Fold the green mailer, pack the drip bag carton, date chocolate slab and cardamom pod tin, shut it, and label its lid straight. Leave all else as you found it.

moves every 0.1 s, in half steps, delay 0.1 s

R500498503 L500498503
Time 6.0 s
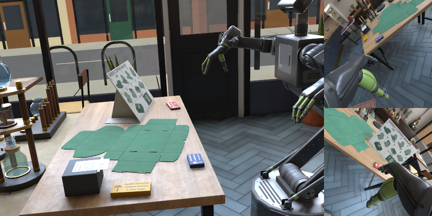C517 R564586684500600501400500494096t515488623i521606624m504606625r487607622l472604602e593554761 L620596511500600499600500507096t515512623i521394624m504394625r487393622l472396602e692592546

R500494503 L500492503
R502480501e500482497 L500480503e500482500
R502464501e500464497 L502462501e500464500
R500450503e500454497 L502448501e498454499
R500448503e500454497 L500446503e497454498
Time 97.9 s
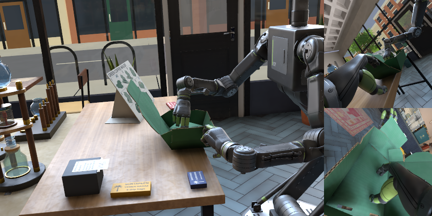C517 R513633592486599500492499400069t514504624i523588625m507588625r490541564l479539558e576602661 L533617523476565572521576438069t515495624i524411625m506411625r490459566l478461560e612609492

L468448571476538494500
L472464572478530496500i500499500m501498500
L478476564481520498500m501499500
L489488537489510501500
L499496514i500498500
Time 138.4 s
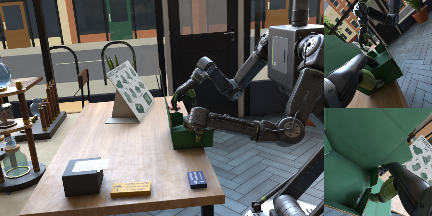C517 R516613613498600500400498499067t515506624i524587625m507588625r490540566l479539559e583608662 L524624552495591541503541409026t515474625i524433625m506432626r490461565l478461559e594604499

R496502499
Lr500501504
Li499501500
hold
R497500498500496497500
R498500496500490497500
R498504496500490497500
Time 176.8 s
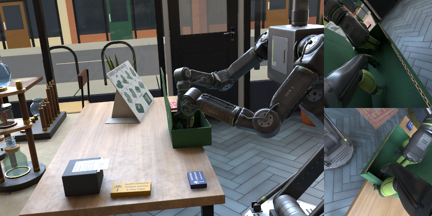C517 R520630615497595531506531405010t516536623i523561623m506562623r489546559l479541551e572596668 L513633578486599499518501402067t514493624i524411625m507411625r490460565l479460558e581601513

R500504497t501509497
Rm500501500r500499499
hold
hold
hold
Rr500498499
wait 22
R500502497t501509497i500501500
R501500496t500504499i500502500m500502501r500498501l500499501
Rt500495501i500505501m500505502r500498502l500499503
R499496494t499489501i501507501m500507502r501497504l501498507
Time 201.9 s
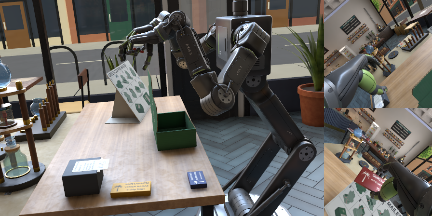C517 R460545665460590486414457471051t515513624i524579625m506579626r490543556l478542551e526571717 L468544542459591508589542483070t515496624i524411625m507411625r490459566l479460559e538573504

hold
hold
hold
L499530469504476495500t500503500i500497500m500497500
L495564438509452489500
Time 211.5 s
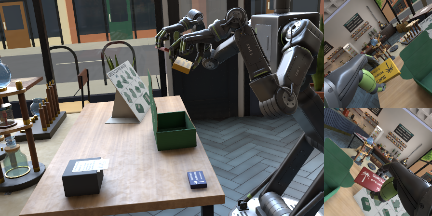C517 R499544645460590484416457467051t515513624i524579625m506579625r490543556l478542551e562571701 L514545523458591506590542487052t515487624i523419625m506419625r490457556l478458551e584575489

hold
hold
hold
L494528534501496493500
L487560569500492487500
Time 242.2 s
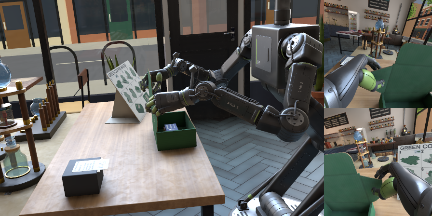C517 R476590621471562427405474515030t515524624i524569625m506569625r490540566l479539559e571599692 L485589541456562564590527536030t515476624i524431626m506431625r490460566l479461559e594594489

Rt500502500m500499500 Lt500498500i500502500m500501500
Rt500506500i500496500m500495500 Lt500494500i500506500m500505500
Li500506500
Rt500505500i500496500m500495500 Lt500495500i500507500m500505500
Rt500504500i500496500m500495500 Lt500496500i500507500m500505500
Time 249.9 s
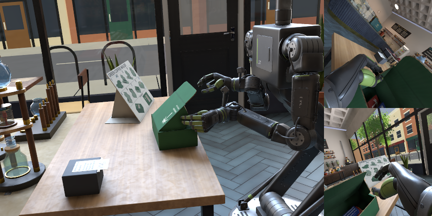C517 R537587607409542494468442575028t515525624i524568625m506568625r490541566l479539560e613623651 L513607555401507515515504599000t516462625i525449626m507449625r490457556l478458551e616620523

R473470456561464494500e454500520
R474470455561462494500
R474470455561462494500
R474470455561462494500 Lt499479491m499504497
R474470455561462494500e430490499
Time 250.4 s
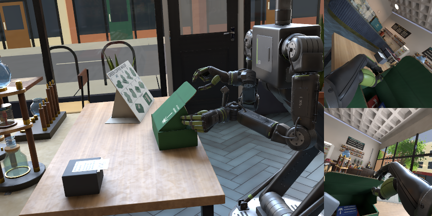C517 R531581596414551491448418525028t515525624i524568625m506568625r490541566l479539560e603623653 L513607555401507515515504599000t516462625i525449626m507449625r490457556l478458551e616620523

R481476465546472496500e440488496
hold
R500496497503496500500
R500500500
hold
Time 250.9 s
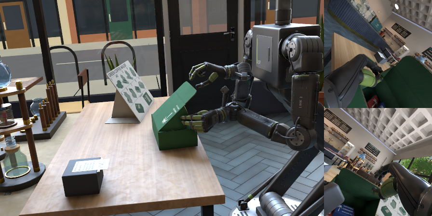C517 R528577590417555491445417494028t515525624i524568625m506568625r490541566l479539560e592621653 L513607555401507515515504599000t516462624i525448626m506448624r490457556l478458551e616620523

R486508505498498499500
R467520510500494497500
R461526511500494497500
R466522504
R480514500500498500500
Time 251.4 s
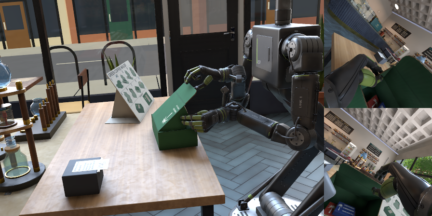C517 R521582591419557488444418492028t515525624i524568625m506568625r490541566l479539560e590620659 L513607555401507515515504599000t516462624i525448626m506448624r490457556l478458551e616620523

R491506498 Lt498479492m500504499
hold
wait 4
R498498499
hold
hold
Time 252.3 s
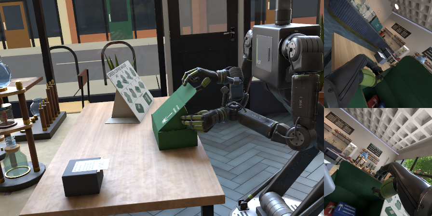C517 R520583591418557488444418492028t515525624i524568625m506568625r490541566l479539560e590620660 L513607555401508515515504599000t516462625i525448626m507448625r490457556l478458551e616620523

Rt500501500
Rt500505500i500496500m500496500
hold
Rt500505500i500496500m500496500
Rt500504500i500495500m500496500
Rt500504500m500496500
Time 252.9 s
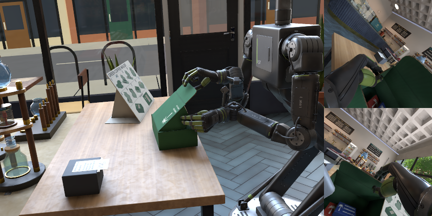C517 R520583591418557488444418492018t515531624i524563625m506564625r490541566l479539560e590620660 L513607555401508515515504599000t516462625i525448626m507448625r490457556l478458551e616620523

Rt500504500i500495500m500496500
Rt500504500i500495500m500496500
Rt500504500i500495500m500496500
Rt500504500i500495500m500496500
Rt500504500i500495500m500496500
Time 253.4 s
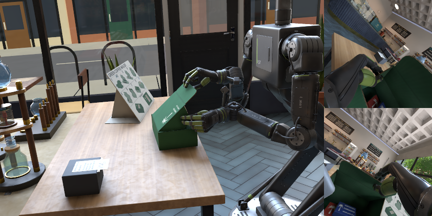C517 R520583591418557488444418492007t515536624i524557625m506558625r490541566l479539560e590620660 L513607555401508515515504599000t516462625i525448626m507448625r490457556l478458551e616620523

Rt500505500i500495500m500496500
Rt500499500i500496500m500496500
Ri500499499m500496500
Rt500507498i499496499m500499499l500500499
Rt501516495i498494498m500497498r500500498l500500497
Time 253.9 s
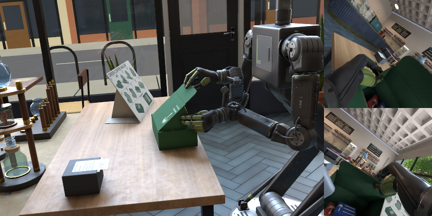C517 R520583591418557488444418492001t515536625i524552625m506553625r490541566l479539560e590620660 L513607555401508515515504599000t516462625i525448626m507448625r490457556l478458551e616620523

Rt502523492i497491497m500494496r500500497l501500497
Ri497490496m499492496
Ri497489495r500500497l501501497 Lt498480491m499503498
Rt502520492r500500497 L500504500500498497500t499490497i498505498m500502499
L502498501500494497500t500501500i500499500m500499500
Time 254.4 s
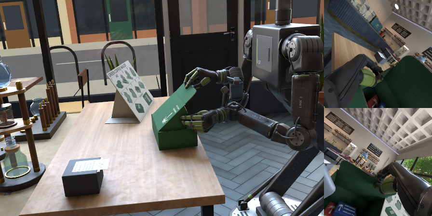C517 R520583591418557488444418492000t515540624i523552626m505553625r490541562l479540555e590620660 L513607555401508514514503599000t516462625i525449626m506448625r490457556l478458551e616620523

Rr500500497l500500498 L503496500500504497500t500502500i500497500m500497500
R500500500 L504498498498520499500t500504500i500495500m500495500
L514498498498532499500t500510499i501486500m500489500r500501502l500501502
Rr500501497l500501498 L528498499500538500500t500510499i499488499r500501504e529470414
L544498501500540500500t500505500i499492500r500503505l501502505e537460407
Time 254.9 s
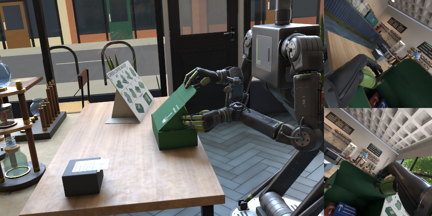C517 R520583591418557488444418492000t515540624i523553626m505553625r490541559l479540553e590620660 L516607555406509532532504595019t516471624i525437626m506438625r490458558l478459552e620617511

L556498503500538500500t499500500i499499500r500501506l500501503e549456414
L532480492483526492500l501502504e533466442
Ri498488495r499501499l500501499 L482452474455506483500r500500504l501502503
L451432465436494478500t500499500l501501503
L443430463430492476500r500500502e400474476
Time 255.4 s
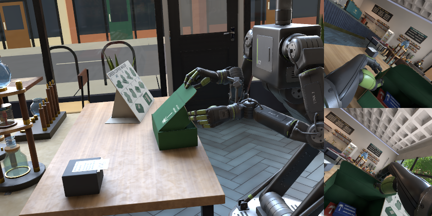C517 R520583591418557488444417492000t515540624i524552626m505553625r490542556l478542551e590620660 L518599551414530541548523585020t515471624i524436626m506436625r490460565l479462558e619609497

L443432463430492476500e393466481
L443432463429490478500r500500501l500500501e392462490
L446450491436502471500e396460500
L451478530449520458500e397458512
L456494557457532451500e397454522
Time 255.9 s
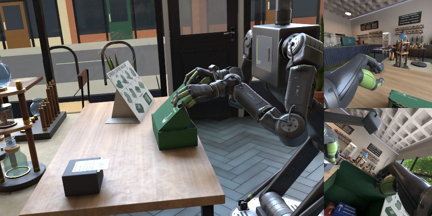C517 R520583591418557488444418492000t515540624i525552626m505553625r490542556l478542551e590620659 L504587546429569513561552560020t515471624i524436626m506436625r490460566l479461559e590598495

L457498565459536448500e396450533
L456500567459534448500e396444546
L456502567459534448500e398428550
L457502568459536448500e403422559
L456500567459534448500
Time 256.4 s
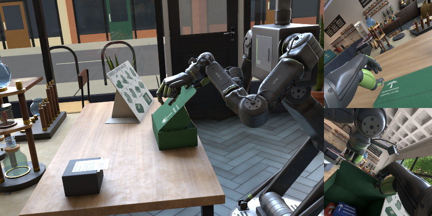C517 R520583591418557488444418492000t515540624i525552626m505553625r490542556l478542551e590620659 L493589563473596498594527519020t515471624i524436626m506436625r490460566l479461559e563581508

L457502568461534449500
L457504568461534449500
L453520557480542464500
L447544540513554487500
L443564524534560501500
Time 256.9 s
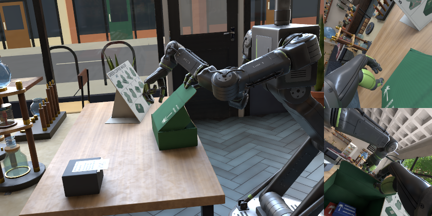C517 R520583591418557488444418492000t515540624i525552626m505553625r490542556l478542551e590620659 L481594579503598480597492477020t515471624i524436626m506436625r490460566l479461559e550569527

L441568517542562505500
L453570512532546507500
L475576503
L493574499
Ri496487495r500501500 L501562498502500501500
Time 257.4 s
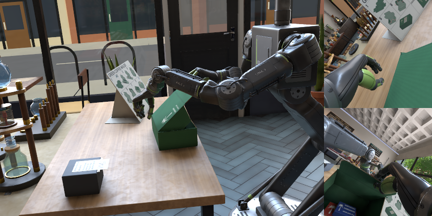C517 R520583591418557488444418492000t515540624i525552626m505553625r490542556l478542551e590620659 L471613583497600501585503447020t515471624i524436626m506436625r490460566l479461559e554578527

L506540499502500501500
L508516499
hold
hold
L503500500
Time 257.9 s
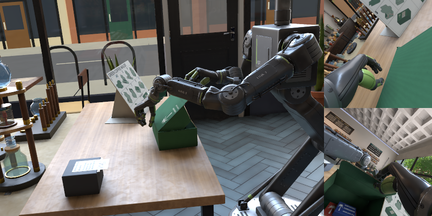C517 R520583591418557488444418492000t515540624i526552626m505553625r490543556l478542551e590620659 L472619583497600502584503447020t515471624i524436626m506436625r490460566l479461559e555581527

hold
Ri494487494
hold
R502502501499500504500
R505510504496502525500e515498537 L500496503
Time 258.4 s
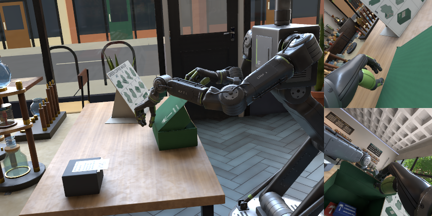C517 R520583591418556488445417492000t514540624i522552626m505553625r490543556l478542551e590620660 L472619582497600502585504447020t515471624i524436626m506436625r490460566l479461559e555581526

R509520505494502544500e526496555 L499496504500498500500
R513528503494502551500e521494554
R512530501494500551500
R504532498494498546500
R498534496495498539500
